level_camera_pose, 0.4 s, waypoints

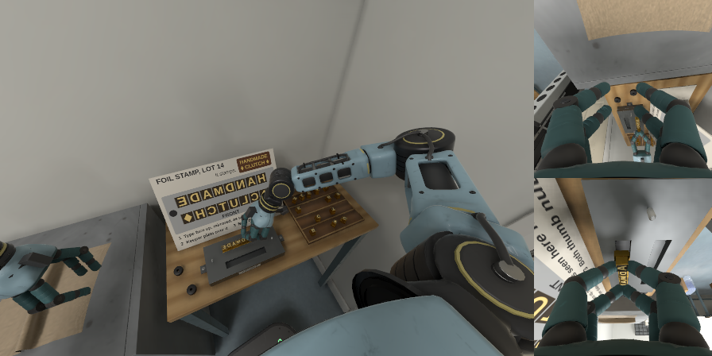R -57 537 281, -43 88 -18, 38 0 -92, 8, tips 18 -13 130, 19 11 131, -19 5 128, -19 -5 128. L -406 435 116, 29 96 6, -22 0 98, 33, tips 19 25 131, 19 -24 131, -19 -24 131, -19 24 131. Base. Head -28 45. Camera 1454, 0 71 71, 100 0 0
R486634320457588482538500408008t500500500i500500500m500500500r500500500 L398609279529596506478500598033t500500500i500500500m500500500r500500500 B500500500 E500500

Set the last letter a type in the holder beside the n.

R485637320457588481539500408000t500520490i500469480m500477485r500523485 Lt500499500
